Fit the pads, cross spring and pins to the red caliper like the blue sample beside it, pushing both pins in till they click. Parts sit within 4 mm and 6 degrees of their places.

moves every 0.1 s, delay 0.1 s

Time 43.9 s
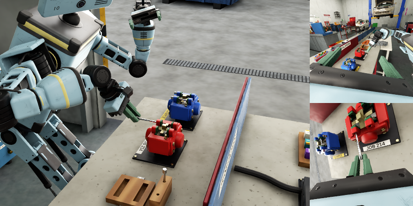C526 R488646515556581519467542415010e396609460 L492588619507506400405530495110e481661681

R514500494
R509499495
hold
hold
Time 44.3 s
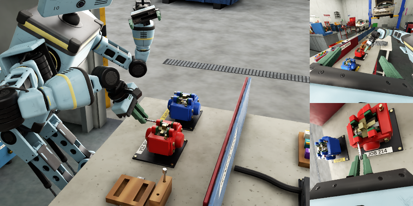C526 R493646513555581519468542415010e400608460 L492588619507506400405530495110e481661681

R504500498499501498510
R504500498499501498509
hold
hold
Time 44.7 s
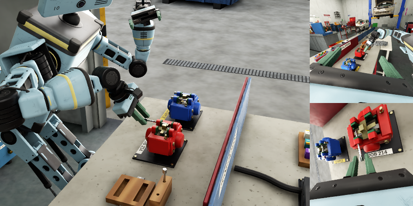C526 R495646512556581519468542415019e400608460 L492588619507506400405530495110e481661681

R495500501
R489501504
R486501506
R486501507
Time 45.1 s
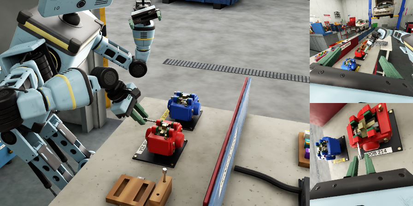C526 R492647513557580518468542415019e398608460 L492588619507506400405530495110e481661681

R490501505
hold
hold
R500500500500500500481
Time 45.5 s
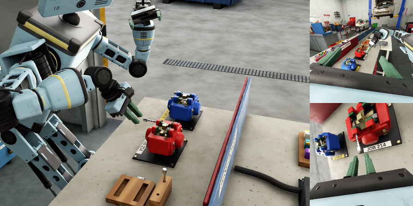C526 R488647515557580518468542415019e396609460 L492588619507506400405530495110e481661681

hold
hold
hold
R501500499
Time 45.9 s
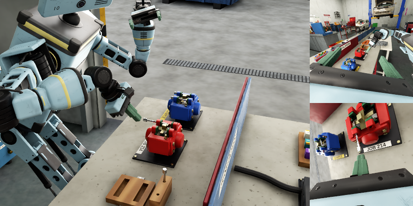C526 R488647515557580518468542415000e396609460 L492588619507506400405530495110e481661681

R506500498
R511500496
R515500494
R519500492
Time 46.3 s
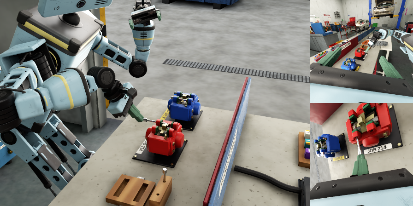C526 R491647514556581519468542415000e397609460 L492588619507506400405530495110e481661681

R525499490
R526501490
R523500490e512494501 Le500500499
R519499492
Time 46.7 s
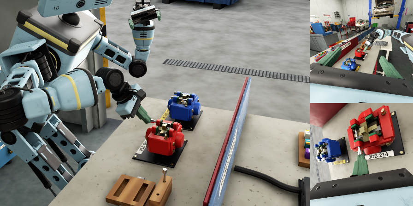C526 R498647512555581519468542415000e402608461 L492588619507506400405530495110e481661681

R513499494
hold
hold
R510499495
R509499495
